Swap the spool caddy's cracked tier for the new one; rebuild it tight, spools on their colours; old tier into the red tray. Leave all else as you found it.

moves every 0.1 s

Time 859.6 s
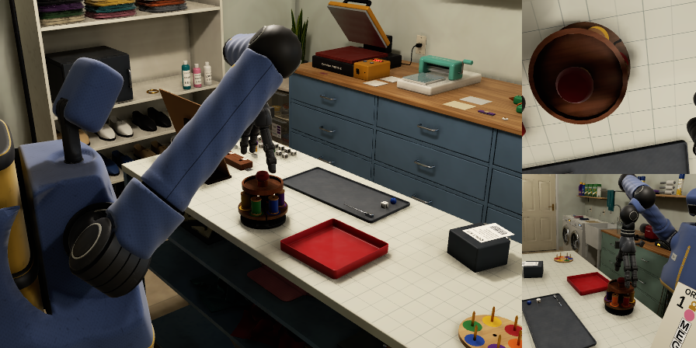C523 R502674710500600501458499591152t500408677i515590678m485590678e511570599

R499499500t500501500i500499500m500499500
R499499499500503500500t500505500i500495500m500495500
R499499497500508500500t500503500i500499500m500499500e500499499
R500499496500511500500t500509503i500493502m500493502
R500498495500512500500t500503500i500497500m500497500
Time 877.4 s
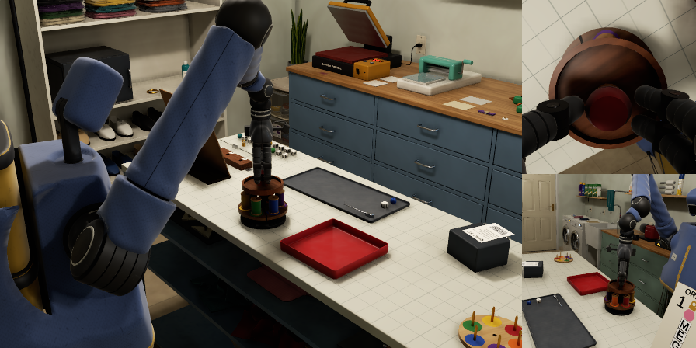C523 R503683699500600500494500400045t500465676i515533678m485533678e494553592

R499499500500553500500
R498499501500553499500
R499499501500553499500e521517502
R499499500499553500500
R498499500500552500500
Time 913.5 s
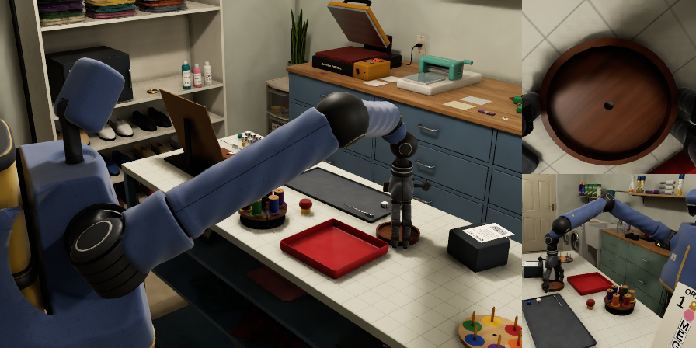C523 R603717668500600499490499401121t500426677i515570679m485570679e545602577

R498499500t500497500i500503500m500503500
hold
Rt500498500
hold
Rt500496500i500503500m500503500
Rt500493500i500506500m500507500
R499497500t500496500i500504500m500505500
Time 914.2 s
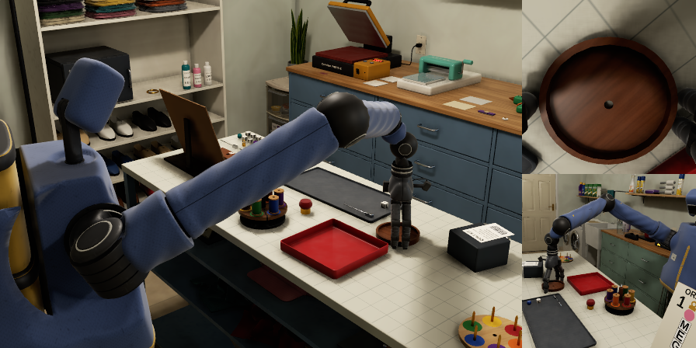C523 R603717668500600499490499401134t500419677i515576679m485576679e545602577

R499496500t500493499i500507499m500507499
R499495501t500496499
R499495501t500498500
Rt500501500i500502500m500502500
R498497500
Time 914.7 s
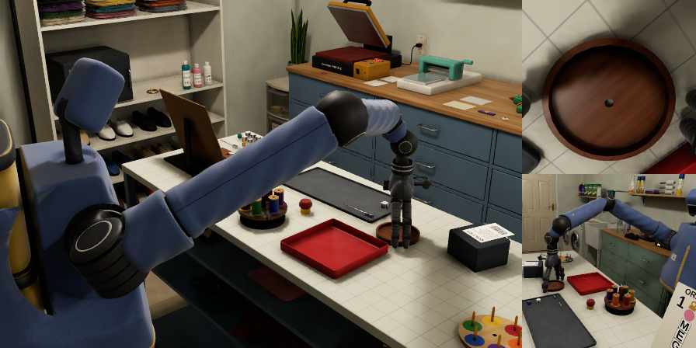C523 R603716668500600499490499401146t500414676i515583678m485583678e545601577

hold
hold
hold
R499485500
R497472501t500503500i500497500m500497500
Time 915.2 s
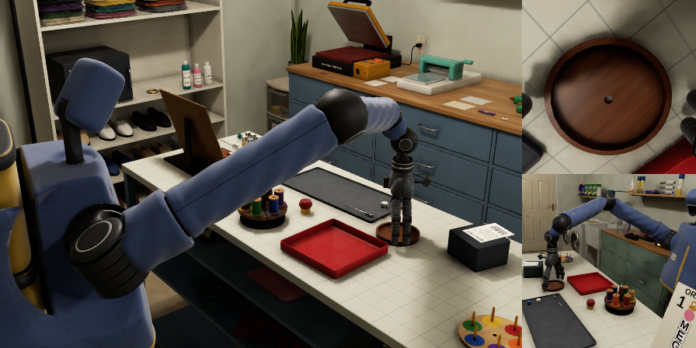C523 R603712668500600499490499400145t500415676i515583678m485583678e544600577

R488471504500502500500t500506502i500496501m500496501
R478480507500505500500t500504500i500497500m500497500
R468486511500507500500t500503500i500496500m500496500
R460488513499508500500t500506499i500492499m500492499
R456488515499509500500t500502500i500499500m500499500
